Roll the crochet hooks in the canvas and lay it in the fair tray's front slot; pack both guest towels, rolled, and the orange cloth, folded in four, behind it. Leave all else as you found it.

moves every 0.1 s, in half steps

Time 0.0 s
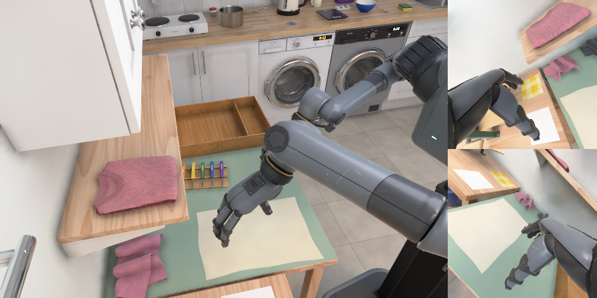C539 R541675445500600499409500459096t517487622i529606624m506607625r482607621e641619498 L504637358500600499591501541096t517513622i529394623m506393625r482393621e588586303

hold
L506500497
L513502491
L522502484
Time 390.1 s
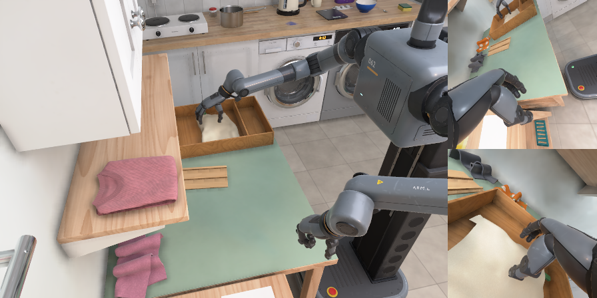C539 R473702549489599497402488482070t517504624i528590625m506592624r483592621e590646566 L553682369512598483557479421043t517483624i526423625m506424625r487460567e633589330

R479504496504500483500t500499500
R484514498503500490500
R490522497501500494500
R496526498
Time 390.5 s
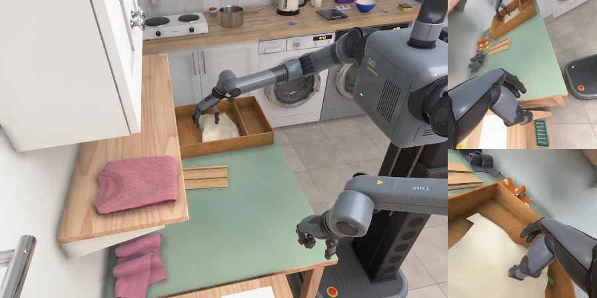C539 R469705548498600499402498482070t517503624i528590625m506591624r484591621e582646563 L553682369512598483557479421043t517483624i526423625m506424625r487460567e633589330

R498528498
R498526498
R498522500
R500516500
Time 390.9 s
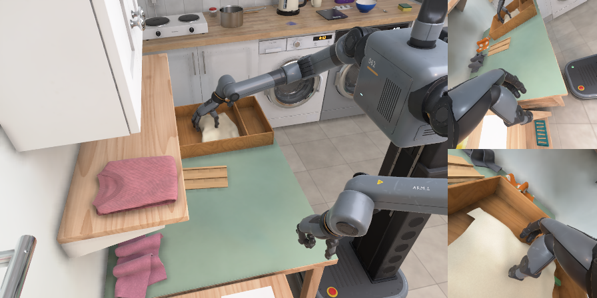C539 R469711548498600499402498482071t517503624i528590625m506591624r484591621e581647561 L553682369512598483557479421043t517483624i526423625m506424625r487460567e633589330

R500512500
hold
hold
Rt500501500
hold
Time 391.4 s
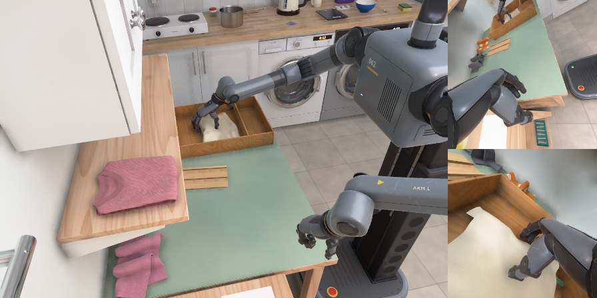C539 R469712548498600499402498482071t517503624i528590625m506591624r484591621e581648560 L553682369512598483557479421043t517483624i526423625m506424625r487460567e633589330

Rt500502500i500498500m500498500r500498500
Rt500504500m500499500r501494500
R500506500t500502500i500498500m500498500r500499500
Rt500503500i500498500m500499500r500496500
Rt500508500i500496500m500498500r500496500
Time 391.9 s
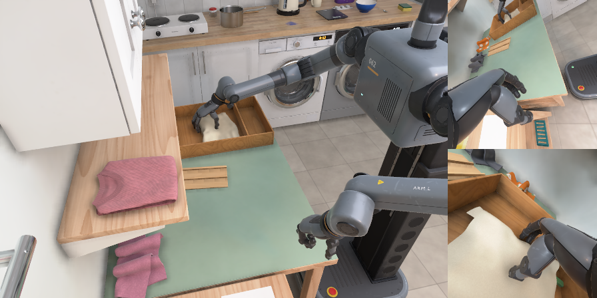C539 R469712548498600500402498482069t517503623i527588625m506589624r484587621e581648560 L553682369512598483557479421043t517483624i526423625m506424625r487460567e633589330

Rt501513500i500493500m500496500
Rt501515500i499493500m500496500r500496500
Rt501514500i500493500m500495500r500496500
R498506502m500495500r501494500
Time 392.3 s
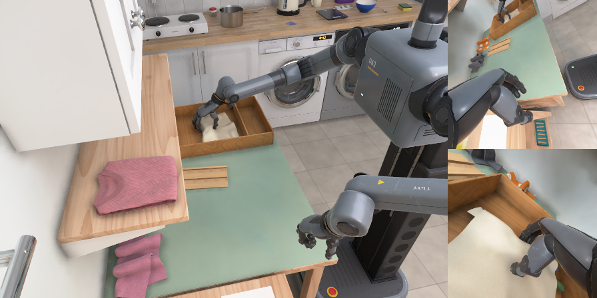C539 R469712548498600500402498482053t517513623i527580625m506585624r484583621e581648560 L553682369512598483557479421043t517483624i526423625m506424625r487460567e633589330

Rt500506500m500495500r501493500
Rt500504500i500498500r501493500
hold
Rt500503500i500499500r500497500
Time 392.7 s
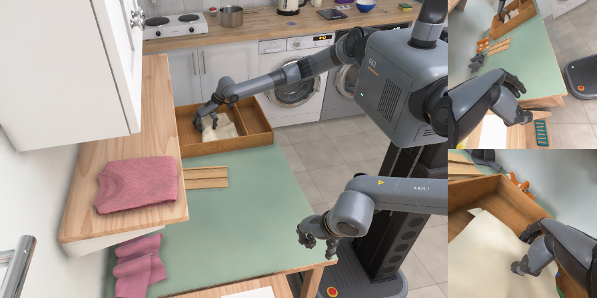C539 R468712548498600500402498481049t517514624i526578625m506580624r485578622e580648560 L553682369512598483557479421043t517483624i526423625m506424625r487460567e633589330

Rt500501500i500502500m500501500r500501500
Rt500499500i500504500r500503499
Rt500498500m500502500r500503499
Rm500501500r500503500
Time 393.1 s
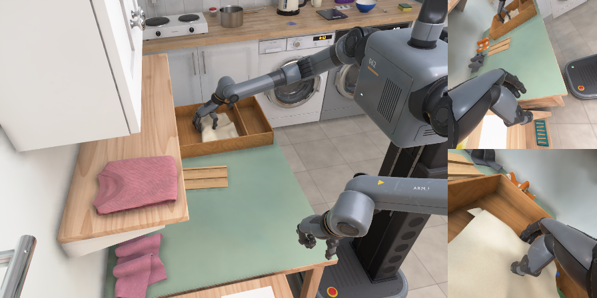C539 R468712548498600500402498481051t517513624i527581625m506581624r484581621e580648560 L553682369512598483557479421043t517483624i526423625m506424625r487460567e633589330

Rt500501500i500499500r500499500
Rt500501500m500498500r500499500
R500506502t500502500i500498500r500498500
Rt500503500m500499500r500495500
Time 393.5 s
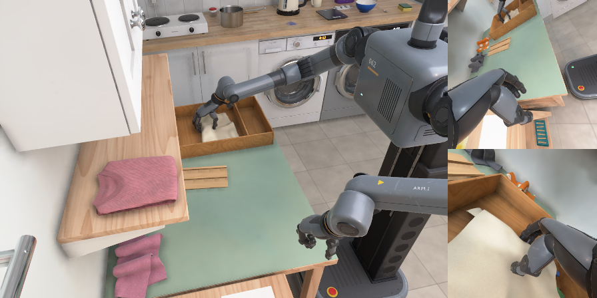C539 R468712548498600500402498482051t517513624i527580625m506581624r484580621e580648560 L553682369512598483557479421043t517483624i526423625m506424625r487460567e633589330

Rt500508500i500496500m500499500
Rt500513499i500494500m500497500r500496500
Rt500513498i500494499r500497500
Rt500513498i500494499m500497499r500496500
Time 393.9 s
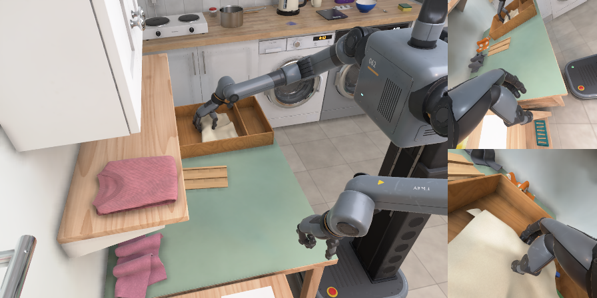C539 R468712548498600500402498482044t517517623i526577625m506579625r485578621e580648560 L553682369512598483557479421043t517483624i526423625m506424625r487460567e633589330

Rt500512498i499493499m500496499r501494500
hold
Rr500498499
Rt500509499i500496500m500497500r500497499
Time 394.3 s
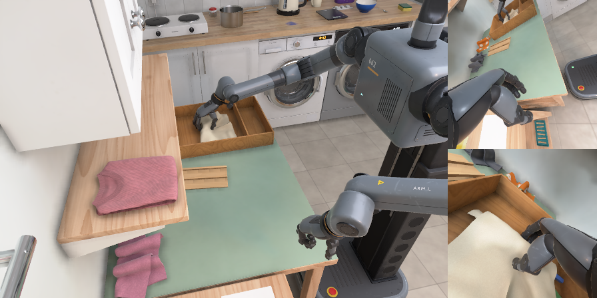C539 R468712547498600500402498481036t518522623i526573624m506576624r485576621e580648560 L553682369512598483557479421043t517483624i526423625m506424625r487460567e633589330

Rt499507499i500497500
R498506502t499504500i500498500r500499500
Rt499503500
Rt499502500i500499500
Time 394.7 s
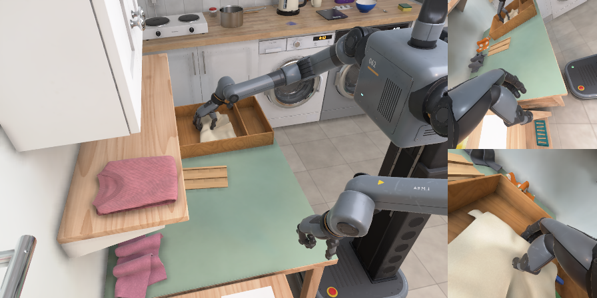C539 R468712547498600500402498482035t518522623i526572624m506575624r485575621e580648560 L553682369512598483557479421043t517483624i526423625m506424625r487460567e633589330

Rt499501500
Ri500500501m500499500
Rt499500500
hold
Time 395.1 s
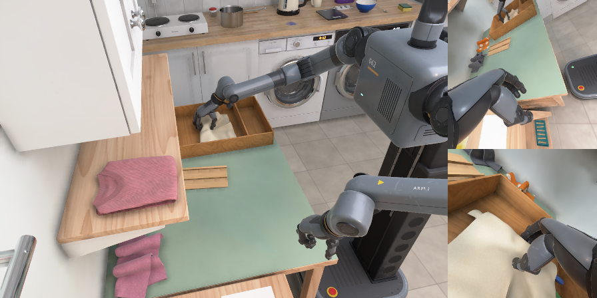C539 R468712547498600499402498482035t518522623i526573625m506575624r485575621e580648560 L553682369512598483557479421043t517483624i526423625m506424625r487460567e633589330

Ri500499499m500498500
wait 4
Rt499502500i500499500
Rt499506500i500497500m500497500r500499500
Rt499510498i500495499m500496499
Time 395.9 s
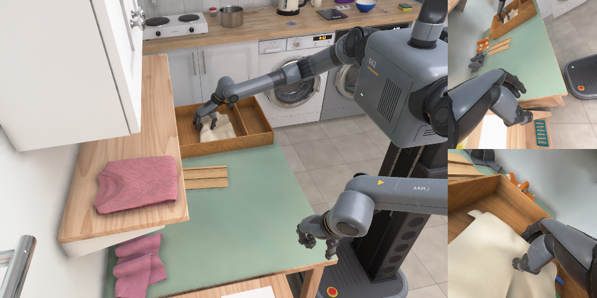C539 R468712547498600499402498482035t518522623i526572625m506575624r485575621e580648560 L553682369512598483557479421043t517483624i526423625m506424625r487460567e633589330

R502506504t500511498i500494499r500498500
Rt500511498m500496499
Rt499510498
Ri500495499
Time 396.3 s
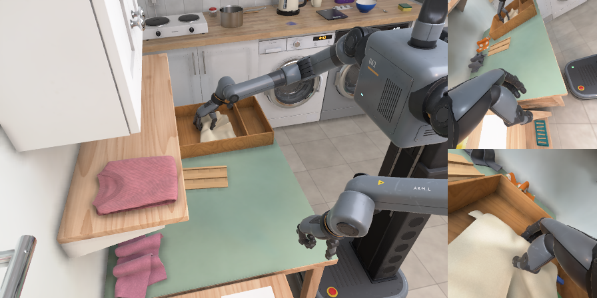C539 R468712547498600499402498482030t519525623i526570624m506573624r485574621e580648560 L553682369512598483557479421043t517483624i526423625m506424625r487460567e633589330

Rt499509498m500496499
hold
Rt499509498r500498500
hold
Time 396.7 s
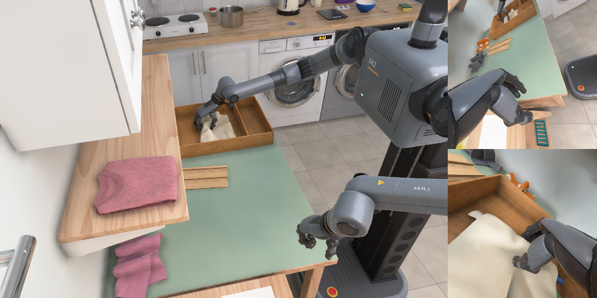C539 R468712547498600499402498482029t519525623i526570624m506573624r485574621e580648560 L553682369512598483557479421043t517483624i526423625m506424625r487460567e633589330

hold
hold
hold
hold
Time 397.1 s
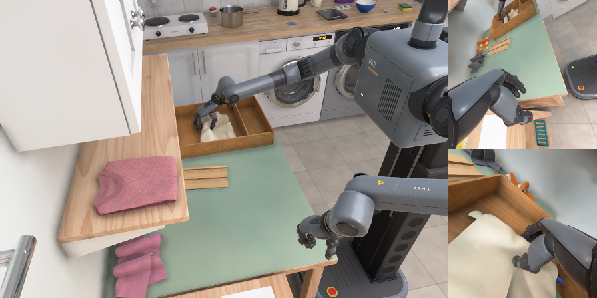C539 R468712547498600499402498482029t519525623i526570624m506573624r485574621e580648560 L553682369512598483557479421043t517483624i526423625m506424625r487460567e633589330

hold
hold
hold
hold
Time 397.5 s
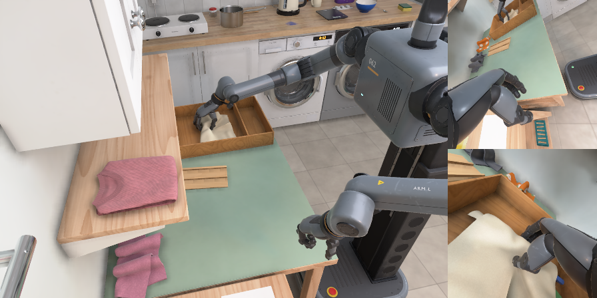C539 R468712547498600499402498482029t519525623i526570624m506573624r485574621e580648560 L553682369512598483557479421043t517483624i526423625m506424625r487460567e633589330

hold
hold
hold
hold
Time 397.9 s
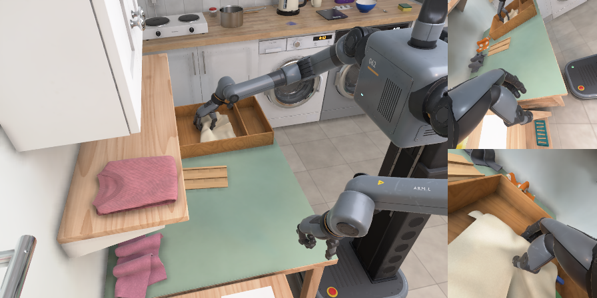C539 R468712547498600499402498482029t519525623i526569624m506573624r485574621e580648560 L553682369512598483557479421043t517483624i526423625m506424625r487460567e633589330

hold
hold
hold
hold
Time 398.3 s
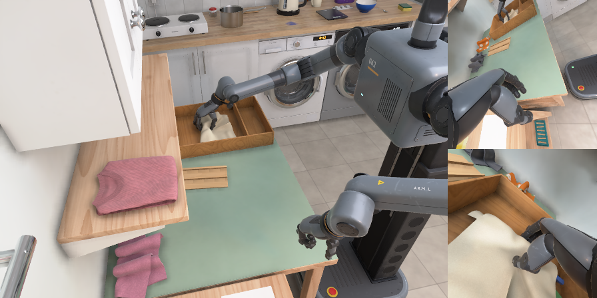C539 R468712547498600499402498482029t519525623i526569624m506573624r485574621e580648560 L553682369512598483557479421043t517483624i526423625m506424625r487460567e633589330

hold
hold
hold
hold
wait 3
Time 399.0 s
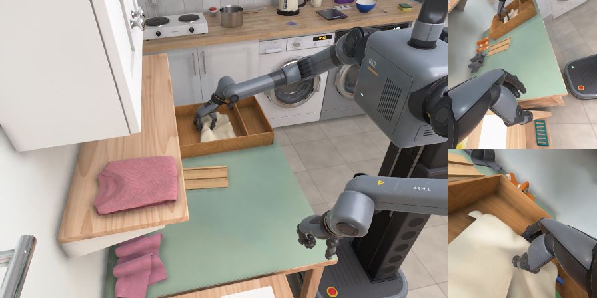C539 R468712547498600499402498482029t519525623i526569624m506573624r485574621e580648560 L553682369512598483557479421043t517483624i526423625m506424625r487460567e633589330

hold
hold
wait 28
R498504504
R500502502
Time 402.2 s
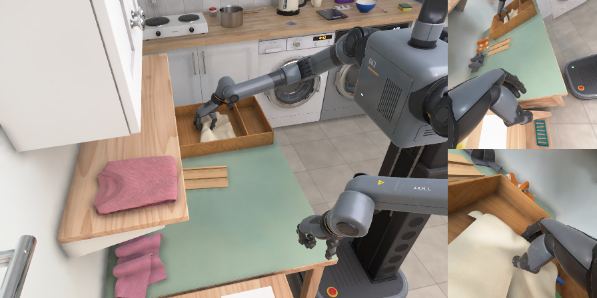C539 R468712547498600499402498482029t519526623i526569624m506573624r485574621e580648560 L553682369512598483557479421043t517483624i526423625m506424625r487460567e633589330

R500500500r500498499
R500496498
R502490496
R501484494i500496500r500499500
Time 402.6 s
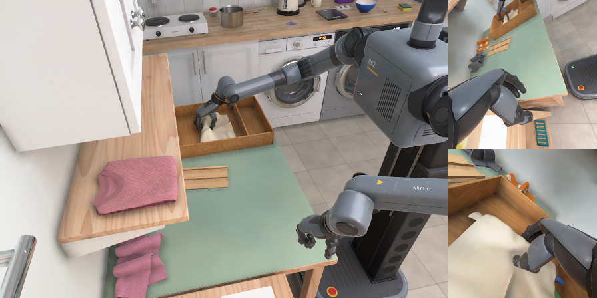C539 R468711547498600499402498482026t519527623i525568624m506572624r485573620e581648560 L553682369512598483557479421043t517483624i526423625m506424625r487460567e633589330

R501480494t499508499m500497500
R500478496t499506499m500497500
R500478498t499501500i500499500
R500478498t499498500m500498500
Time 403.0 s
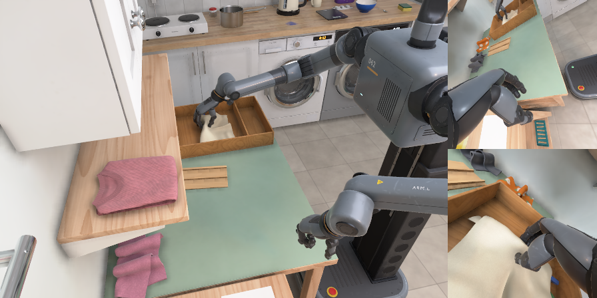C539 R468706546498600500402498482017t518533622i525565624m506569624r485572621e581647562 L553682369512598483557479421043t517483624i526423625m506424625r487460567e633589330

R502478498t499498501
R500480500
R500484500t500501500i500499500m500499500
R500488498t500503499i500498499m500498500
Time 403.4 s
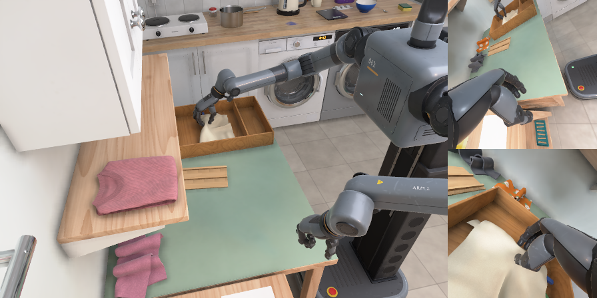C539 R469702546498600499402498482018t517531623i525565624m506567624r485572621e582645563 L553682369512598483557479421043t517483624i526423625m506424625r487460567e633589330

R500494498t500497501i500502501m500501501r500496500
R500498500t500500501i500500501m500501500r501490500
Rt500495502i500502501m500500501r501494500
Rt500497500r500498500
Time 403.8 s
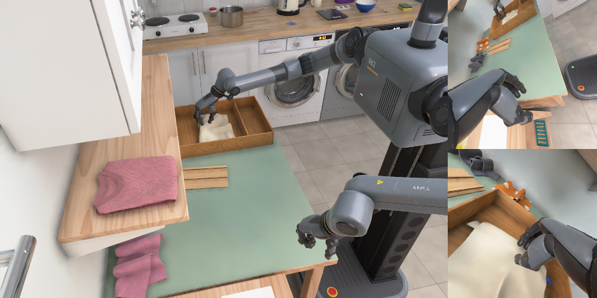C539 R469701545498600499402498482019t517530623i525565625m506568624r486565621e582645563 L553682369512598483557479421043t517483624i526423625m506424625r487460567e633589330

Rt500497500m500499500
Rm500499500r500501500
hold
R502500500t500499500r500501500
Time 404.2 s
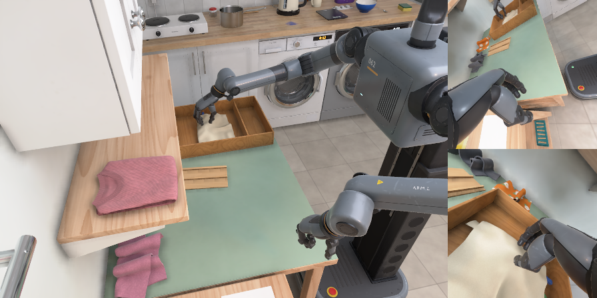C539 R469701545498600499402498482022t517528623i525566625m506566625r486566621e582645563 L553682369512598483557479421043t517483624i526423625m506424625r487460567e633589330

R506500499
R512498501t500498500i500502500m500502500r500502500
R520498500
R528500501t500497500i500503500m500503500r500503500
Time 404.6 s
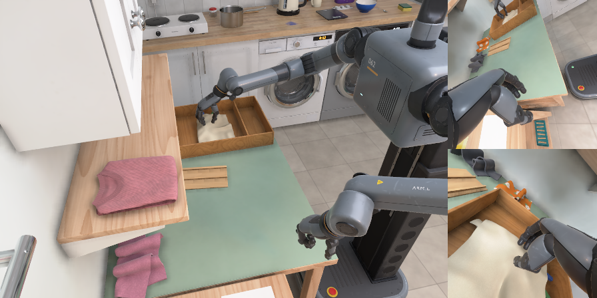C539 R472701545498600500402498482026t517526623i525568625m506568625r486568621e584645564 L553682369512598483557479421043t517483624i526423625m506424625r487460567e633589330

R534498500
R538498502t500497500i500502500m500503500r500503500
R538500502t500497500i500503500m500503500r500503500
R536504500
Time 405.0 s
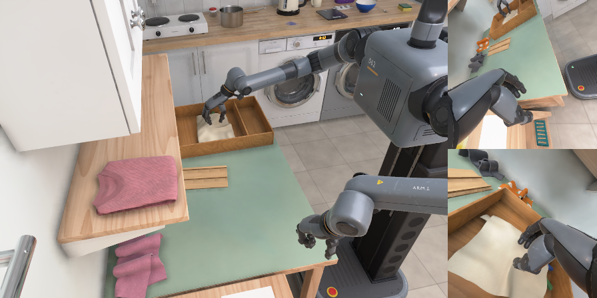C539 R480701546498600499402498482032t517522623i526571625m506571625r485572621e592645568 L553682369512598483557479421043t517483624i526423625m506424625r487460567e633589330

R534510500t500498500i500502500m500502500r500502500
R528518503
R520526502
R516532500
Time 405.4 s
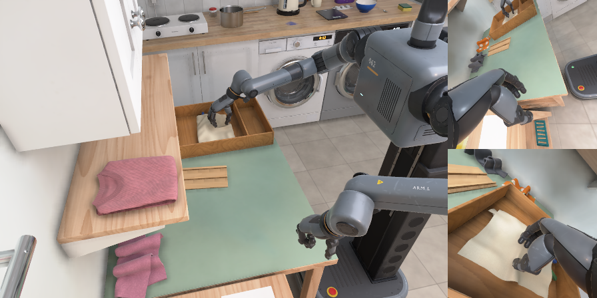C539 R486705546498600499402498482035t517521623i526572625m506573625r485573621e598645569 L553682369512598483557479421043t517483624i526423625m506424625r487460567e633589330

R514532503
R510528503
R506520501
R504512502
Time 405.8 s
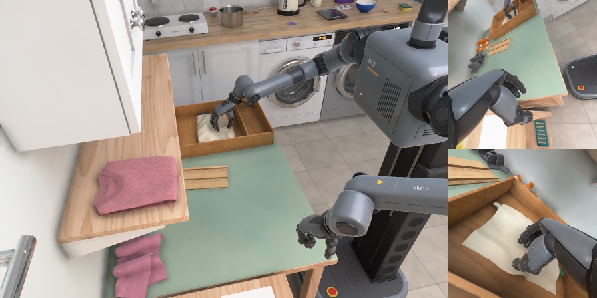C539 R488711546498600499402498482035t517521623i526573625m506573625r485573621e599647568 L553682369512598483557479421043t517483624i526423625m506424625r487460567e633589330

R502506500
hold
hold
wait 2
R500500500
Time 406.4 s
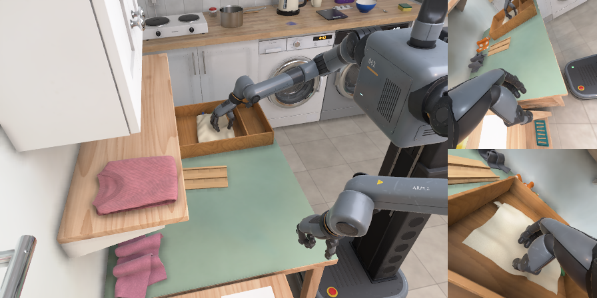C539 R488711546498600499402498482035t517521623i526573625m506573625r485573621e600648568 L553682369512598483557479421043t517483624i526423625m506424625r487460567e633589330

R500504500
R500506500
R502506500
R502508500
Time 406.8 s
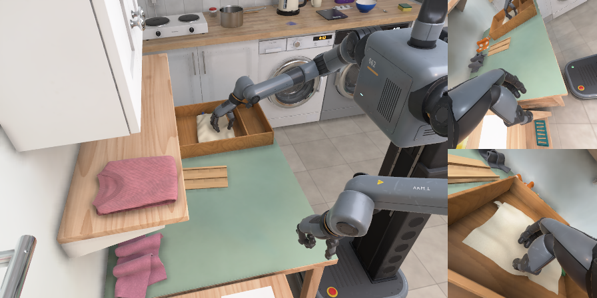C539 R488712546498600499402498482035t516521623i526573625m506573625r485573621e599648567 L553682369512598483557479421043t517483624i526423625m506424625r487460567e633589330

hold
hold
hold
Rt501499501
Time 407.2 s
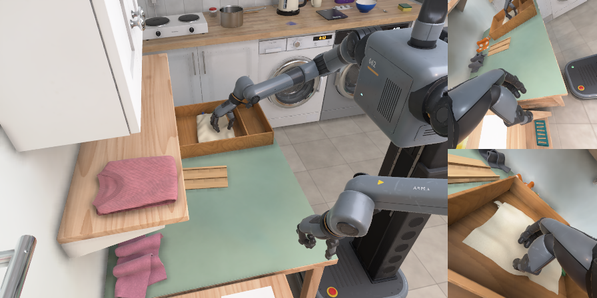C539 R488712546498600499402498482035t516521623i526573625m506573625r485573621e599648567 L553682369512598483557479421043t517483624i526423625m506424625r487460567e633589330

hold
hold
Rt501499500
hold
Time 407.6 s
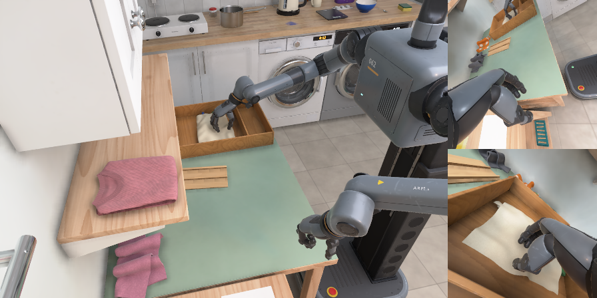C539 R488712546498600499402498482035t516521624i526573625m506573625r485573621e599648567 L553682369512598483557479421043t517483624i526423625m506424625r487460567e633589330

R502510500500500498500
R500508500502500496500
hold
R502508502i500499500m500499500
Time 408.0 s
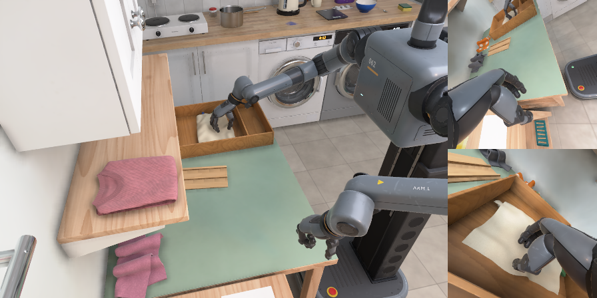C539 R488712546500600500402500481035t516520624i526572625m506573625r485573621e598648567 L553682369512598483557479421043t517483624i526423625m506424625r487460567e633589330

R502510502t501503500i500498500r501494500
Rt501509499i500495499m500497499r501493500
Rt501514498i499493499m500496499
R500510500r500497500
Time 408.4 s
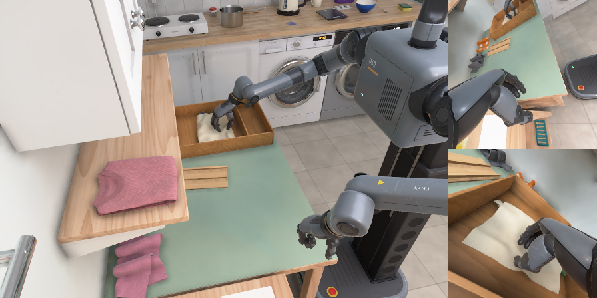C539 R488712546500600500402500481022t517529622i525567624m506569624r486566621e598648567 L553682369512598483557479421043t517483624i526423625m506424625r487460567e633589330

Rt501512497i499493498m500495499r500497500
Rt500505499i500496499r500497500
R502510502i500497500m500497500r500497500
R500508502t500498501i500500501
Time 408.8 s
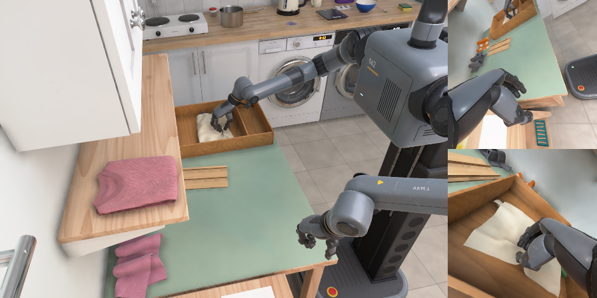C539 R487712546499600500402499481011t517536621i525562623m506565623r486563621e598648567 L553682369512598483557479421043t517483624i526423625m506424625r487460567e633589330

R502510502t500497501r500498500
Rt500496502r500497500
R502510502i500502501m500500501r500499500
R502512502t499493502i500504501m500502501r500503500
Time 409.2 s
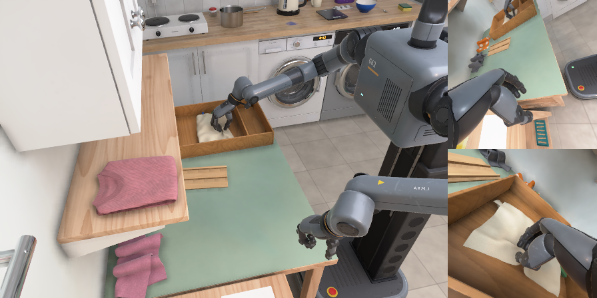C539 R487712546499600500402499481011t518536622i525562624m506564624r486561621e598648567 L553682369512598483557479421043t517483624i526423625m506424625r487460567e633589330

R500512502t499496501i500502501m500501501r500501500
Rt500502500i500499500m500499500r500498500
R500512502t501509497i500495498m500497499
Rt502518493i499490497m500495498
